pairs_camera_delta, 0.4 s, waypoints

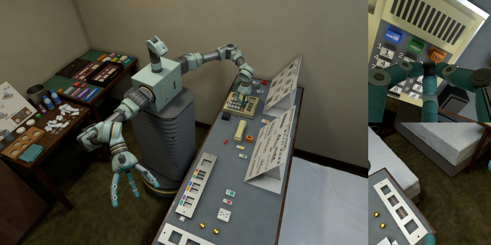R -165 245 815, 41 89 -22, -86 46 24, 142, tips 0 -82 147, 71 41 147, -71 41 147. L 403 -141 1635, 6 70 71, 54 58 -61, 9, tips 0 15 146, 13 -8 146, -6 -3 145. Base. Camera 1182, -6 -70 -71

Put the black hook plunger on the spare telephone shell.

R: position x=+0 y=+1 z=+0 rotation rx=+0.0 ry=+0.0 rz=+0.1 thumb thumb_x=+0 thumb_y=+0 thumb_z=+0 middle middle_x=+0 middle_y=+0 middle_z=+0 | L: position x=+28 y=-68 z=+87 rotation rx=+1.6 ry=+16.0 rz=+17.0 grip=-9 thumb thumb_x=+0 thumb_y=-7 thumb_z=-3 index index_x=-9 index_y=+7 index_z=-5 middle middle_x=+6 middle_y=+2 middle_z=-3 | base forward=+0 left=+0 turn_left=+0.0
